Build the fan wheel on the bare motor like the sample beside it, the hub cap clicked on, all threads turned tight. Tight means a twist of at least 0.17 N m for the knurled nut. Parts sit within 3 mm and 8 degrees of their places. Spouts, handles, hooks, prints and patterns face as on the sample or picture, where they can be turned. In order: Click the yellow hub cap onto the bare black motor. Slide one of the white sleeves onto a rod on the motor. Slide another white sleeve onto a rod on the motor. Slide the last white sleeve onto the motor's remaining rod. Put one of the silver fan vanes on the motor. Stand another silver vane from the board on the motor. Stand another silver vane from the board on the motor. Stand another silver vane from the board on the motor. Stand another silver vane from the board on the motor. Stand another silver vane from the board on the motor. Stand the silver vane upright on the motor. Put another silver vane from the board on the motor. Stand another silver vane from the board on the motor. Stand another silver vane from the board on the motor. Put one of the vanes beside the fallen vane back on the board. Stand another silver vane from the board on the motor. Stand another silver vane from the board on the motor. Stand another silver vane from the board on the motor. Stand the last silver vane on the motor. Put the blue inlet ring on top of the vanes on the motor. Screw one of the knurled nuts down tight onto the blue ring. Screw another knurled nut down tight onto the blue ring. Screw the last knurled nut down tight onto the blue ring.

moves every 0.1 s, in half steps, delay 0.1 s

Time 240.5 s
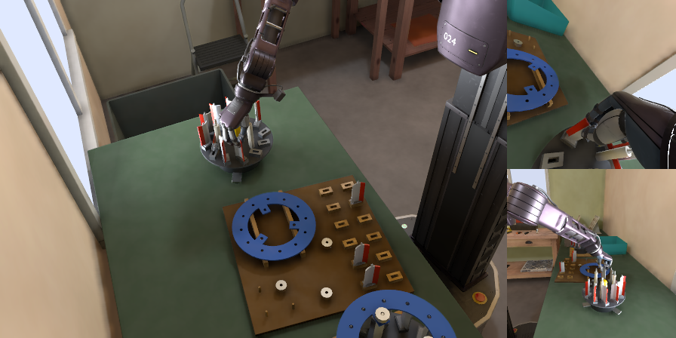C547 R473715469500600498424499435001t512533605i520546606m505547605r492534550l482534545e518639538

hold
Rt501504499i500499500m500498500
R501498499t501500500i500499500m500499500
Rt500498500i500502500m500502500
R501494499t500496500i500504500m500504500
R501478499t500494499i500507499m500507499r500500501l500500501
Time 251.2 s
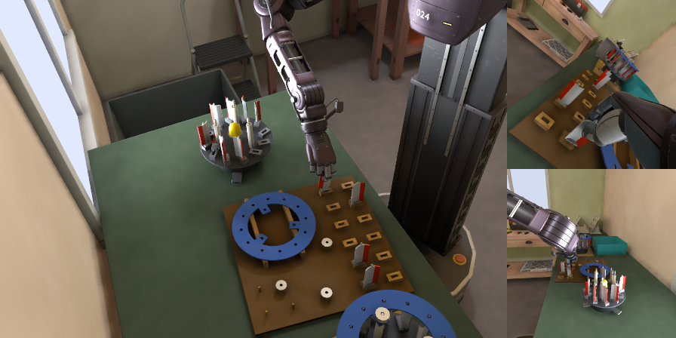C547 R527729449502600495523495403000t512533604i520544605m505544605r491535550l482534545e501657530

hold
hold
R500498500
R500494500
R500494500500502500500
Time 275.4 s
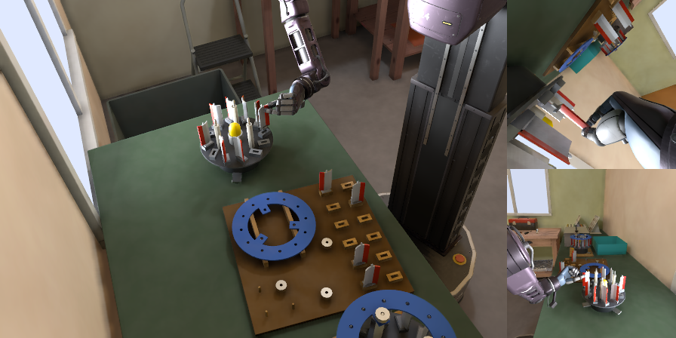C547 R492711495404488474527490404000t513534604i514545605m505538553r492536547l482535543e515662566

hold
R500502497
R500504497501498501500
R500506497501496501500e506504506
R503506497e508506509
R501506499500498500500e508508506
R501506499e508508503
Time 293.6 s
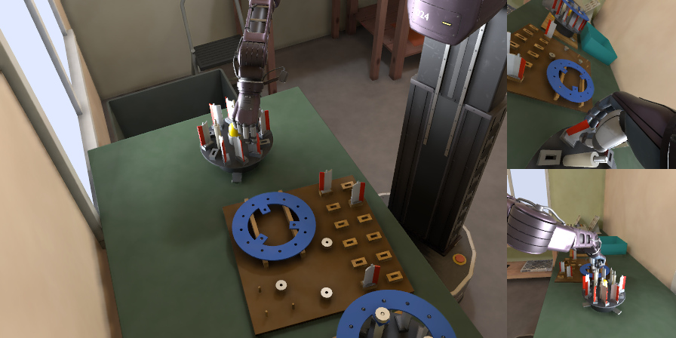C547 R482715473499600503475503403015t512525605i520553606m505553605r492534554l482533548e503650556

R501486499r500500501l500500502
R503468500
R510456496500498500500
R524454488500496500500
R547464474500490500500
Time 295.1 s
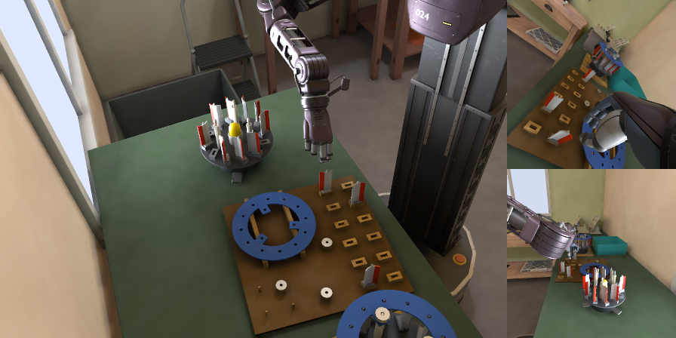C547 R529712447499600501512501401015t512525605i520553606m505553605r492534555l482533550e504663533

R587524450499480499500
R572532459500484500500
R547538474500490500500
R523530489
R509514497
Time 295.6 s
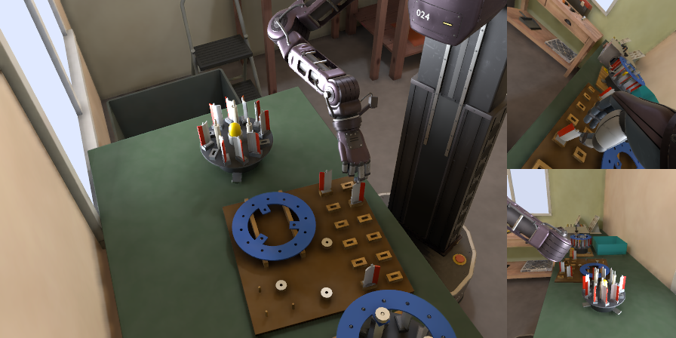C547 R545720439500600500524500403015t512525605i520553606m505553605r492534555l482533550e510671522

R503504500
hold
hold
hold
R501498499e493498498
Re490502498
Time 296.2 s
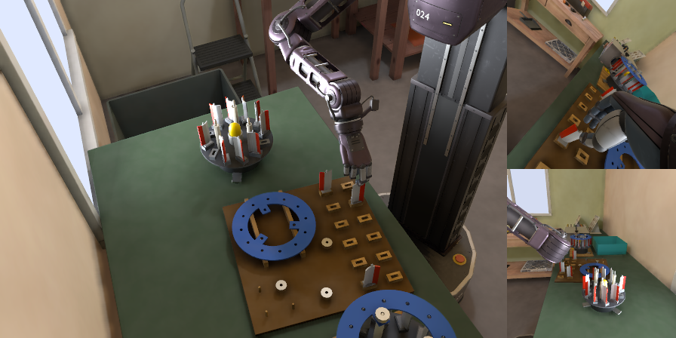C547 R545720439500600500524500403015t512525605i520553606m505553605r492534555l482533550e510672521

Re490512498
Re490518498
Re492518497
Re493514498
R503500500
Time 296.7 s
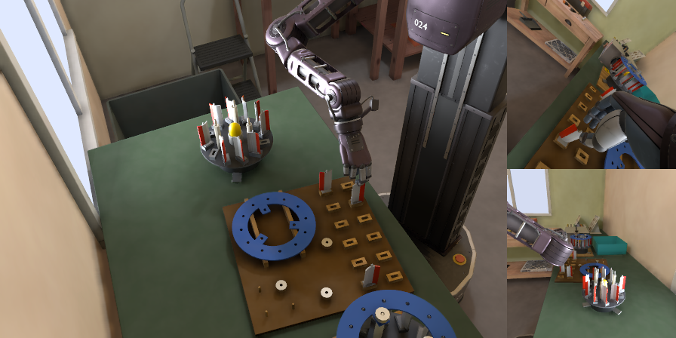C547 R545720439500600500523500403015t512525605i520553606m505553605r492534555l482533550e508675521

hold
hold
R503520500
R503538500500502500500
R503542500
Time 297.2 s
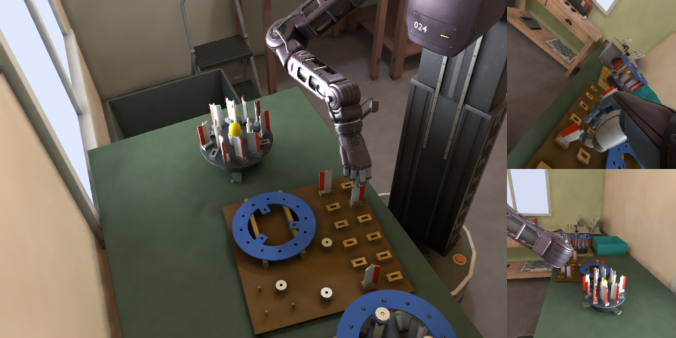C547 R545724439500600500523500403015t512525605i520553606m505553605r492534555l482533550e509677521

R503534500
R503520500
R503508500
hold
hold
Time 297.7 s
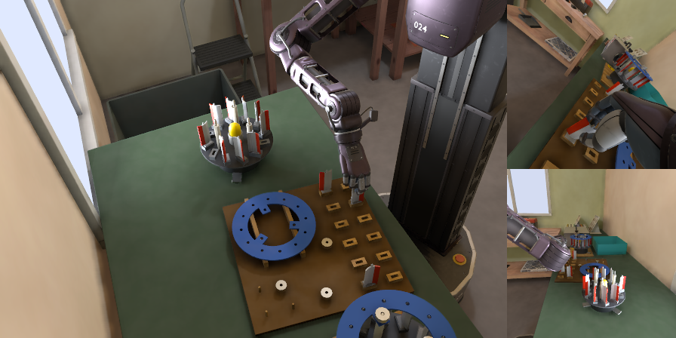C547 R545729439500600500523500403015t512525605i520553606m505553605r492534555l482533550e510680522

Rt500506500i500494500m500495500
hold
Rt500506500i500494500m500495500
Rt500506500i500494500m500495500
Rt500506500i500494500m500495500
Rt500503499i500497499m500499499
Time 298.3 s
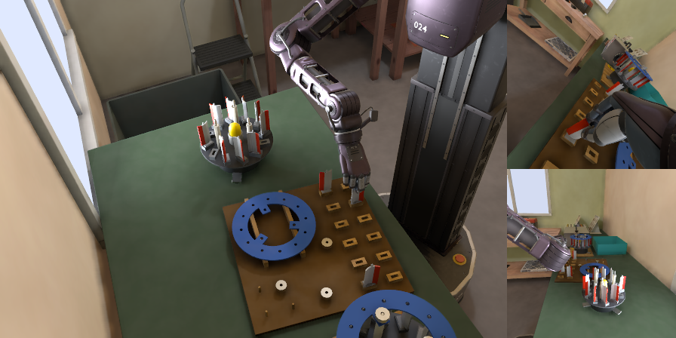C547 R545729439500600500523500403002t512532606i520546607m506546606r492534555l482533550e510679522

Rt501508497i499496498m500498498r500500499l500500499
Rr500500497l501500498
R501498499i499499499
R501488499l501500498
R501474499r500500498l500500498
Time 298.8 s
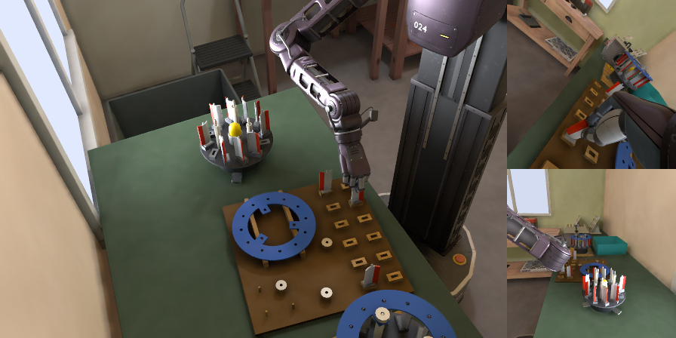C547 R545728439500600500522500403001t512531605i519544606m506546605r492534553l483533548e510679522

R499460501
R493450507
R477432519i500500499r500501498l500501498
R460416533
R444416545499498499500
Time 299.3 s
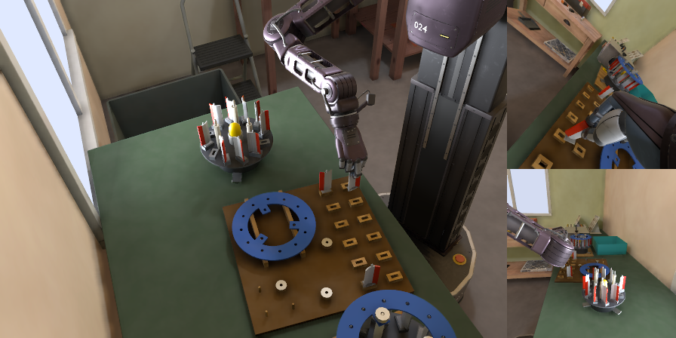C547 R540713443500600500522500403001t512532605i519543606m506546605r492534550l482534545e504671525

R435424554
R427440559
R422456563
R415468568500498500500
R412476570
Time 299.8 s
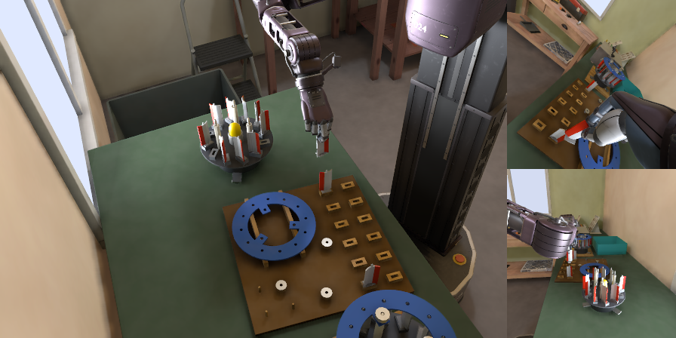C547 R520698458501600499524499403001t512532605i519543606m506546605r492534550l482534545e500656546

R411478569497500500500
R411482569497500500500
R412488570
R415500568500498500500
R427534559
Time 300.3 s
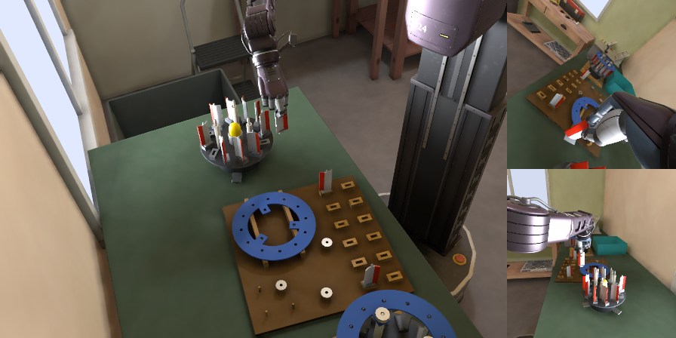C547 R496695477501600497524497403001t512532605i519543606m506546605r492534550l482534545e504647563

R445564544
R468574525
R490562507
R500536500
R504512499
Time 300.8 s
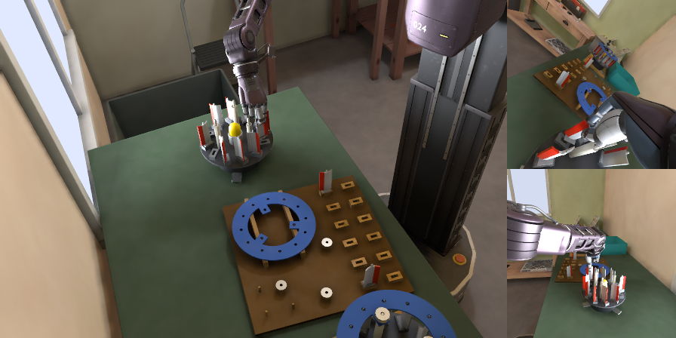C547 R488710483501600497525497403001t512532605i519543606m506546605r492534550l482534545e505651564

hold
hold
hold
R501500499501506501500
R503502497503514503500
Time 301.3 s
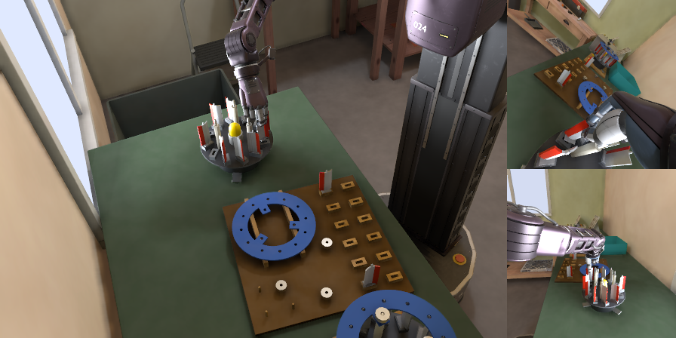C547 R488710483501600497523497403001t512532605i519543606m506546605r492534550l482534545e505651565

R504504496504522502500
R506506494504528502500e500490506
R504508496503524503500
R503510497501518501500
R504516499
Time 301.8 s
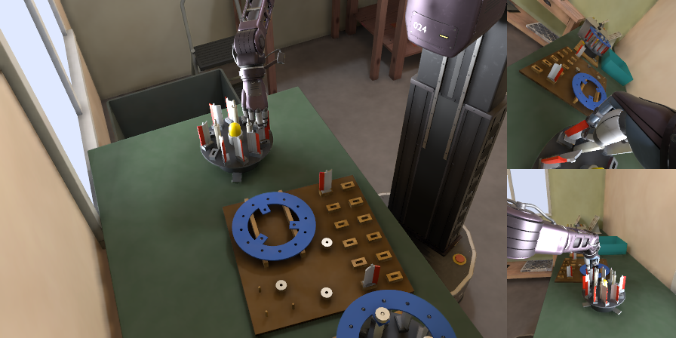C547 R488712482499600500504500400001t512532605i519544606m506546605r492534550l482534545e505650566

R503520500
R503514500501500501500
hold
hold
hold
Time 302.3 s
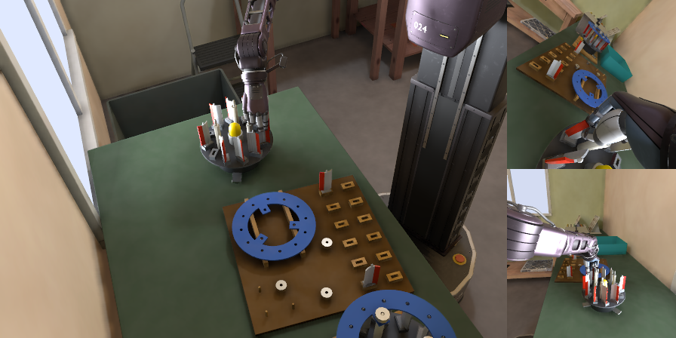C547 R489714482498600501503501400000t512532605i519544606m506546605r492534550l482534545e505651565

hold
R501502499t501504499m500499500
Rt500499500m500499500
Rt500498500i500502501m500502500
Rt500496500i500506501m500505500
R501500499t500494499i499512500m500509500r500500501l500500501
Rt500496499i500512500m500506500r500499503l500499502
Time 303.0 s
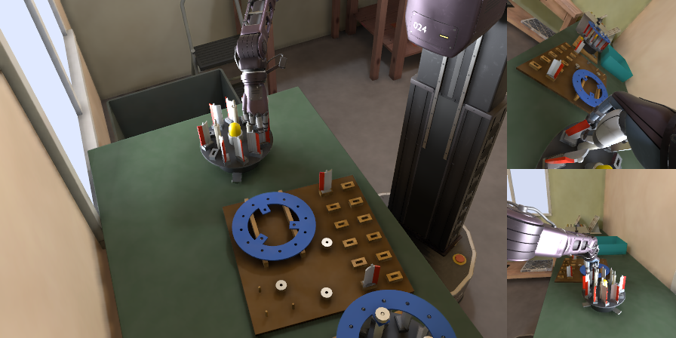C547 R488715482499600501503501400010t512527605i519549607m506551605r492534550l482534545e505651565

Ri501505499m499501500r500499504l501498503
Rt501500500i501500499
R503498497i501498499r500500503l500500501
Rl500500501
R501486499i500499500l500500501
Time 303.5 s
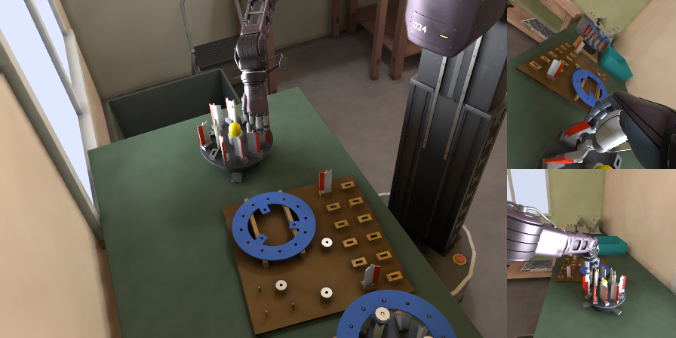C547 R488715482499600501503501400015t513526604i520553605m505552605r492533555l482532548e505651565

R501468499l500500501
R510456493
R526454481500496500500l500501501
R543468461500492500500
R563492442500490500500
